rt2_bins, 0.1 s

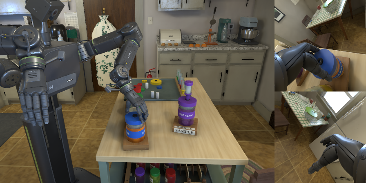R 477 -309 1185, 0 0 -100, 79 -62 0, 81, tips 13 -10 103, 18 89 104, 3 90 105, -11 90 102, -24 88 86. L 519 61 994, -1 0 -100, -99 14 1, 81, tips 12 9 104, 19 -89 104, 2 -87 105, -11 -83 102, -23 -83 88. Base. Camera 957 -577 1447, -51 77 -39, 84 54 -2

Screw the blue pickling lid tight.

0 128 128 128 128 128 128 0 128 128 128 128 128 128 128 128 128 128 128 128 128 128 128 128 128 128 127 128 103 36 128 128 128 128 128 128 128 128 128 128 128 128 128 128 128 128 128 128
